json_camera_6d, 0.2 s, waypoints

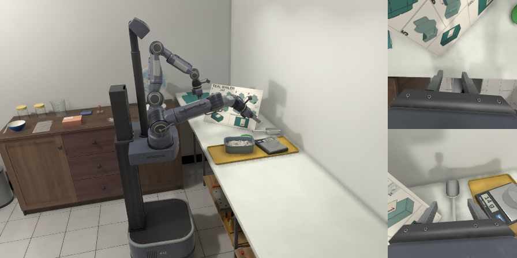R 430 -70 2016, 79 52 33, 10 42 -90, 74. L 52 -194 2176, 21 87 44, 15 41 -90, 46. Base. Camera 935, -4 -90 -43
{"right": {"position": [0.430, -0.070, 2.016], "rotation": [0.605, -0.746, -0.276, 0.104, 0.419, -0.902], "gripper": 0.074}, "left": {"position": [0.052, -0.194, 2.176], "rotation": [0.965, -0.259, 0.046, 0.155, 0.415, -0.897], "gripper": 0.046}, "base": [0.000, 0.000, 0.000]}

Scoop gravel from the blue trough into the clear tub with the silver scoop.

{"right": {"position": [0.430, -0.070, 2.016], "rotation": [0.611, -0.745, -0.268, 0.112, 0.416, -0.903], "gripper": 0.068}, "left": {"position": [0.052, -0.194, 2.176], "rotation": [0.965, -0.259, 0.046, 0.155, 0.415, -0.896], "gripper": 0.046}, "base": [0.000, 0.000, -0.001]}
